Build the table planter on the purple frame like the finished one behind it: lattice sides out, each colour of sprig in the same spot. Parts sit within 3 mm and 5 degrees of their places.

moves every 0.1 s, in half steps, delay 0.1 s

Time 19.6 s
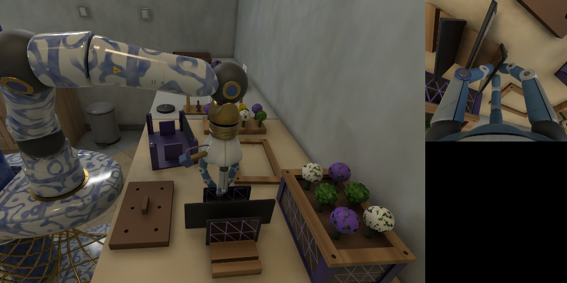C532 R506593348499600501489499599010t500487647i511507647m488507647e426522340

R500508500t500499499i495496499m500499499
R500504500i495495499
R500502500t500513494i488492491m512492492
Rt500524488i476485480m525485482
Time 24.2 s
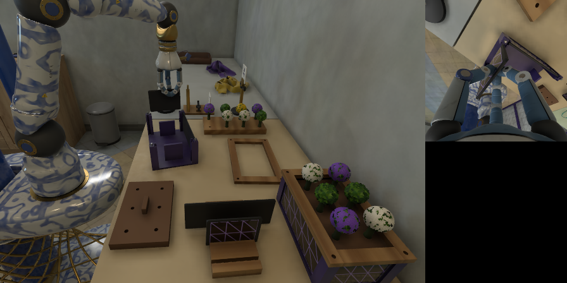C532 R462574448498600501532502405000t500489646i504505646m494505644e410503387

R500518500
R499516498
R502510499
hold
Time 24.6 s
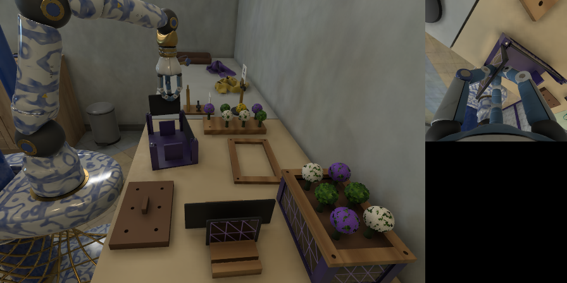C532 R462577448498600501531502405000t500489646i504505646m494505644e411503387

hold
hold
R500518500
R500538500
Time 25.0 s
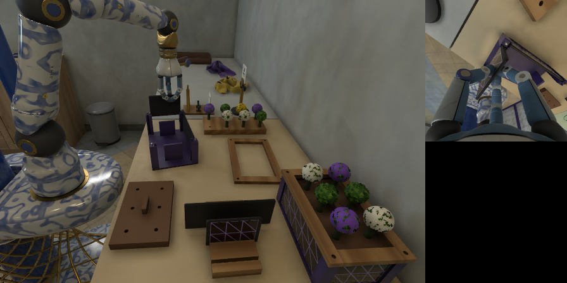C532 R462578448498600501531502405000t500489646i504505646m494505644e411503387

R500552500
R500558500
R500552500500500500500
R500542500
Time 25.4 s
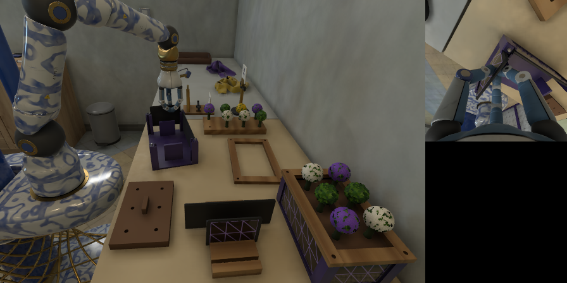C532 R461589448497600501531502405000t500489646i504505646m494505644e414504387

R500530500
R500520500
R500510500
hold
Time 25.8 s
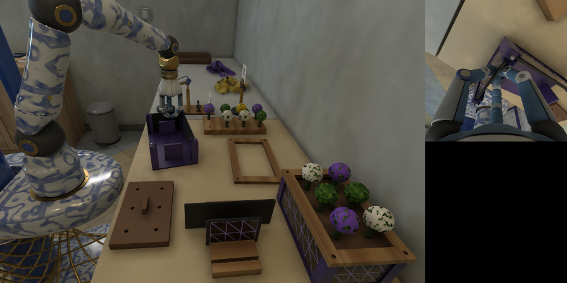C532 R461595448497600501531502405000t500489646i504505646m494505644e416505388

hold
R500500500t500515492i483489487m516490488
R500498500t500501500i499500500m501500500
Rt500499500i501500500m499500500
R500498500t500499500i501500500m499500500
R500492500t500498499i501500499m499500499
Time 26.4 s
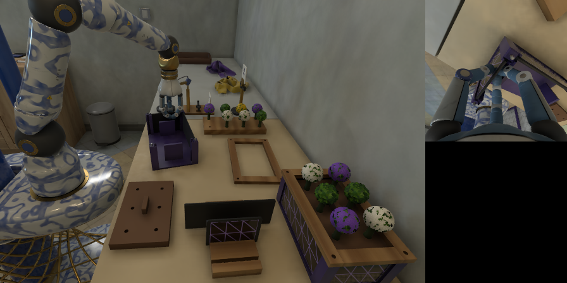C532 R461595448497600501531502405005t500487647i506506647m493506645e416505387

R500482500t500498499i502500499m498501499
R500462500t500491499i511505499m492504500
R502444496t500488500i517508499m487506501
R511426476499502498500t500491500i516507500e472488487
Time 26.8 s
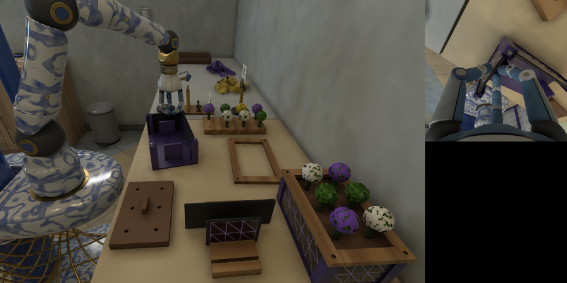C532 R462588448498600501531502405021t500479646i514510645m486509645e413504387

R523420451500502496500i508503501
R536442419501504494500m497501501
R545474397500506493500
R552490385499506491500t500500501
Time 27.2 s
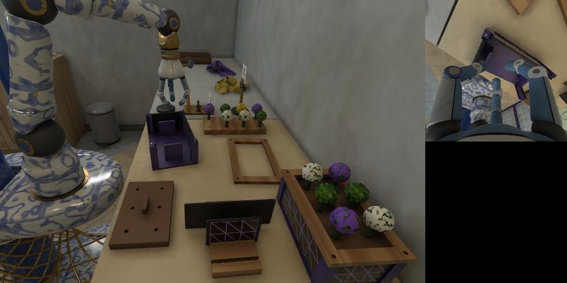C532 R468576436501600502529502404034t500475646i522513646m479512646e406501384

R551496384501506490500
R551498384501506490500
R551498384499504491500
R552498385499506491500
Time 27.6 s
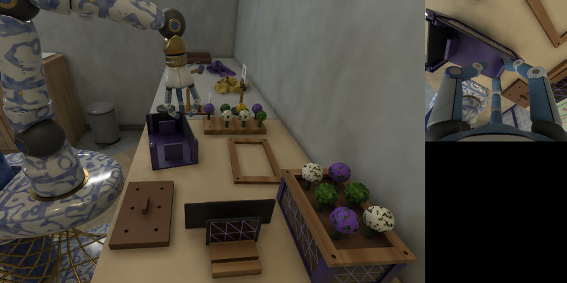C532 R479575410508600503525501403034t500475647i522513646m479512646e398499382

R552498385500506488500
R551498384500506488500
R551498384501506490500
R552498385501506490500
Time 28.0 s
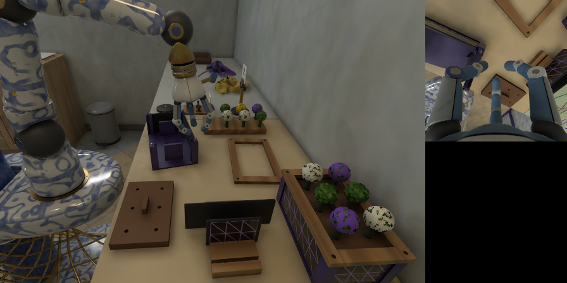C532 R490575386516599503521500402034t500475647i522513646m479512646e400500378

R552498385501506490500e529510457
R551498384501506490500e531514452
R551498384501506490500e534518449
R552498385501506490500
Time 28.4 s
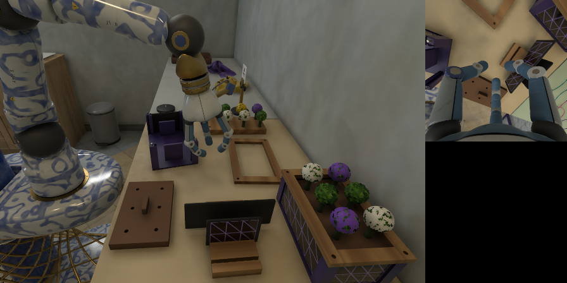C532 R502574360522597504517500401034t500475647i522513646m479512646e406502369

R551498388501506487500
R550502386501504487500
R549508392501504490500
R540532412500504493500
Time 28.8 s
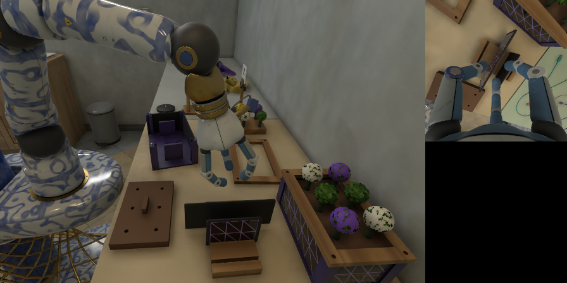C532 R514575333531595505513501401034t500475647i522513646m479512646e417510354

R529552438500504493500
R515552469
R507540488
R502524499
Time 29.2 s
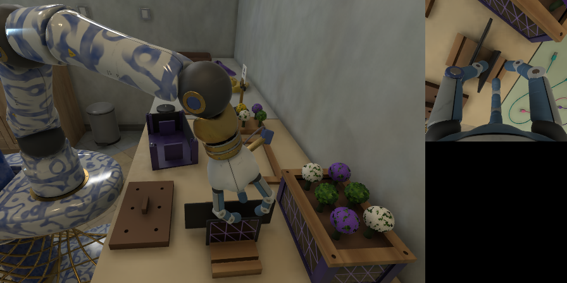C532 R518585324534594505511501401034t500475647i522513646m479512646e422514348

hold
hold
hold
hold
hold
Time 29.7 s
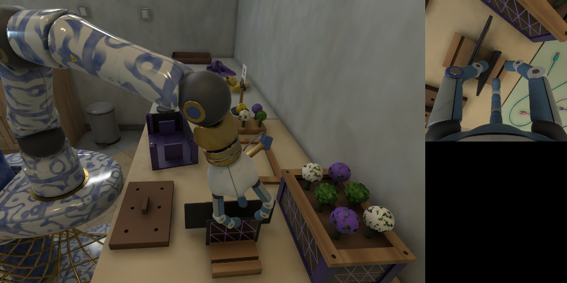C532 R518586324534594505511501401034t500475647i522513646m479512646e422514348

hold
R500506500t500506499i496498500m504498500
R501514502
R501518502t500506500i496497500m504497500
R501516502t500504500i496497500m504497500
R500516500t500504500i496497500m504497500
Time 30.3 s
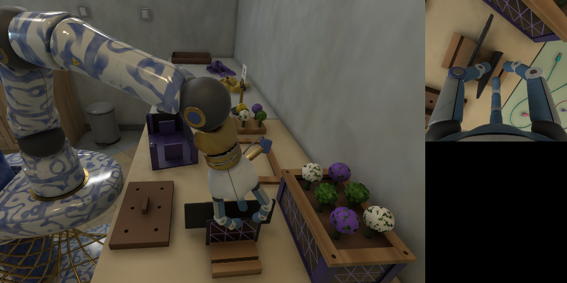C532 R518589324534594505511501401024t500481646i518511646m482510647e422515348

R500518500t500505500i496498500m504498500
R500518500t500504500i496498500m505498500e501506490
R500516500t500504500i496498500m505498500
R500512500t500505500i496498500m505497500
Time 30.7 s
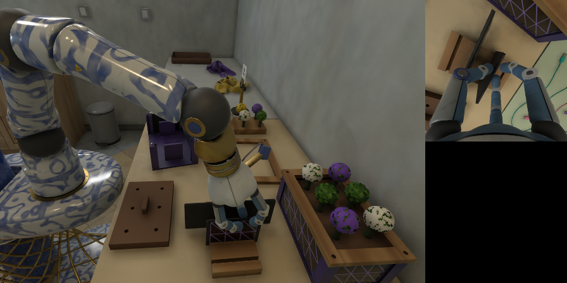C532 R518592324534594505511501401015t500486646i514508647m486508647e422515347

R500510500i496497500m505497500
R500508500t500499500i496497500m500499500
R500506500i495497499
R500504500i495496499
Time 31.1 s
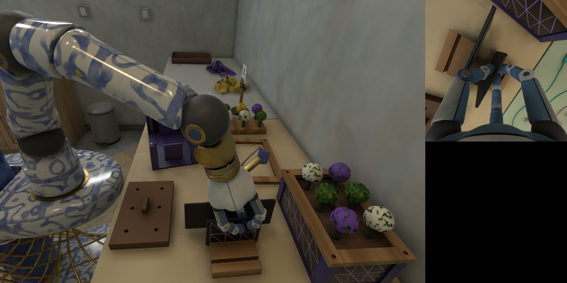C532 R518595324534594505511501401008t500487647i510506647m491507647e423516346

Ri495497500
Rt500506498i495496497m507496497
Rt500518491i483489487m520488487
R500498500t500527483i473483474m530482475
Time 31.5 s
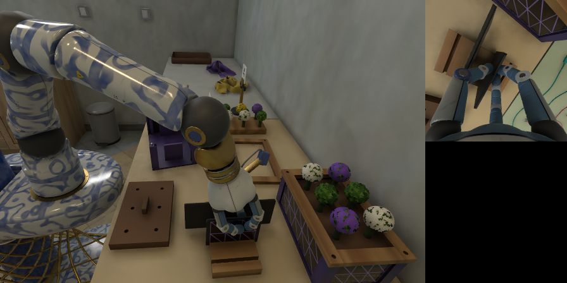C532 R518595324534594505511501401004t500486647i506505647m492505646e423516346

R500486500t500529480i470481470m531481470
R500468500i470481470
R497442502
R495420508t500527482
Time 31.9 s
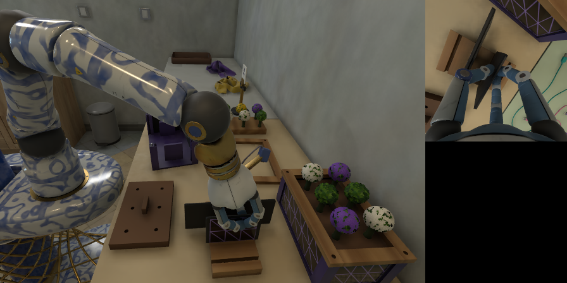C532 R518592324534594505511501401000t500489646i504504645m494504645e422515347

R485404524
R474398545500496500500
R459412569500494500500
R448436589501494502500
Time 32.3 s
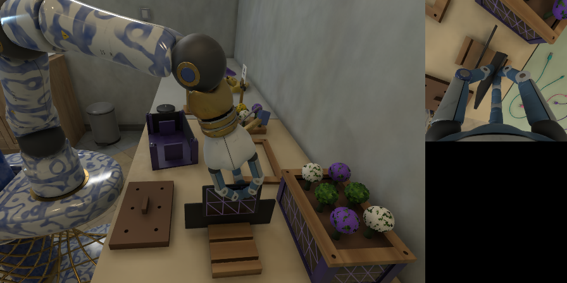C532 R514570331534594505513501401000t500489646i504504645m494504645e414508356

R439458601501492502500
R437474608501490502500
R435482609501490502500
R435484609501490502500
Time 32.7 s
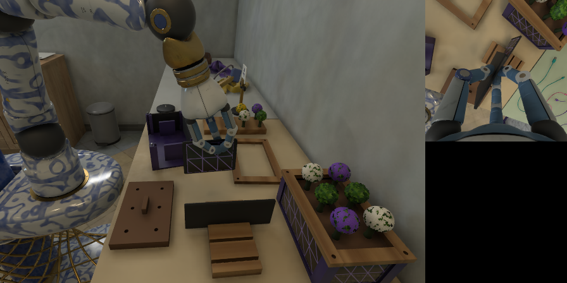C532 R503562350534594506518500402000t500489646i504504645m494504645e404502367

R435484609501492502500
R436484611501492502500
R435486609501490502500e434498574
R437492605501490502500e436504570
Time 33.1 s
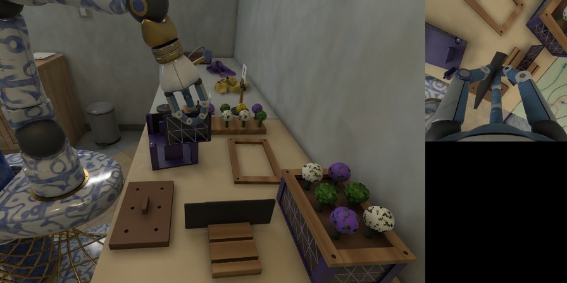C532 R488558376533594508524500403000t500489646i504504645m494504645e385498388

R448518589501494502500
R461544566503494501500
R479550537
R493540514
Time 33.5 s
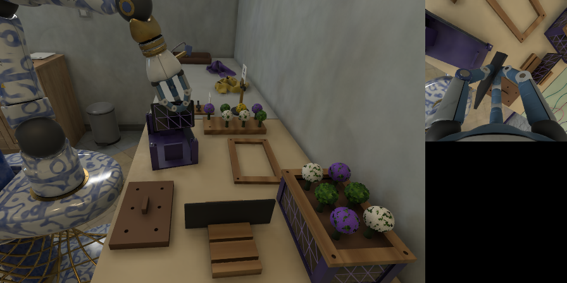C532 R478564393533594510529500404000t500489646i504504645m494504645e376500396

R498524504
R500510500
R499502498
hold
